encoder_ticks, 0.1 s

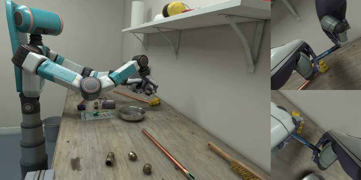R joints 66 22 -32 72 35 -94 20, 680 -204 98, -17 1 -99, 99 0 -17, 0, tips 17 38 104, 19 57 103, 7 33 70, -8 28 64, -17 31 57. L joints 67 6 -72 82 -6 -70 81, 684 -114 97, 58 -13 -81, -81 -6 -58, 0, tips 18 -38 104, 19 -56 103, 7 -31 73, -8 -28 66, -17 -31 57. Torso joints 400. Camera 276 -1224 389, 29 93 -23, 96 -29 7
2795,2303,1688,2864,2445,980,2279,0,17,38,104,19,57,103,7,33,70,-8,28,64,-17,31,57,2808,2117,1230,2980,1976,1254,2970,0,18,-38,104,19,-56,103,7,-31,73,-8,-28,66,-17,-31,57,400

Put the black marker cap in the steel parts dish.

2794,2306,1688,2863,2446,980,2276,0,21,63,83,25,33,81,7,33,70,-8,28,63,-16,31,57,2808,2115,1229,2979,1975,1253,2970,0,22,-64,81,26,-33,81,7,-32,71,-8,-27,65,-16,-31,58,400
